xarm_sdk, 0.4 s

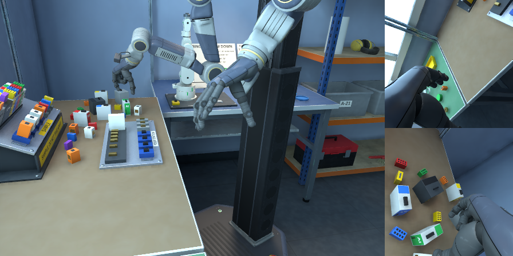R 315 -383 905, -14 -6 -99, 41 -91 0, 44, tips 15 6 124, 14 86 126, 6 44 74, -10 40 66, -21 39 60. L 341 280 1003, 15 36 -92, -92 38 0, 96, tips 15 12 123, 21 -106 124, 4 -106 125, -13 -107 122, -28 -104 102. Base. Camera 727 716 1244, -52 -75 -40, -83 56 3
right.set_servo_cartesian([314.7, -382.7, 904.5, -180.0, 8.8, 24.3])
right.set_gripper_position(389)
right.move_thumb(15.5, 6.2, 124.3)
right.move_index(14.4, 86.5, 125.5)
right.move_middle(6.4, 43.6, 74.3)
right.move_ring(-9.8, 40.4, 66.1)
right.move_little(-21.0, 38.8, 59.9)
left.set_servo_cartesian([341.2, 279.7, 1003.3, -179.9, 23.0, -112.6])
left.set_gripper_position(850)
left.move_thumb(15.0, 12.0, 123.1)
left.move_index(21.1, -105.7, 124.2)
left.move_middle(4.0, -106.2, 125.3)
left.move_ring(-12.5, -106.9, 121.5)
left.move_little(-28.1, -104.4, 102.2)
base.move(0.0, 0.0, 0.0)

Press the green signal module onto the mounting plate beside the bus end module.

right.set_servo_cartesian([314.6, -383.1, 904.9, -179.9, 4.9, 7.7])
right.move_thumb(15.4, 6.3, 124.3)
right.move_index(14.5, 86.7, 125.5)
right.move_middle(6.4, 43.6, 74.4)
right.move_ring(-9.8, 40.5, 66.5)
right.move_little(-20.8, 38.7, 59.9)
left.set_servo_cartesian([341.3, 279.7, 1003.3, -179.9, 23.0, -112.6])
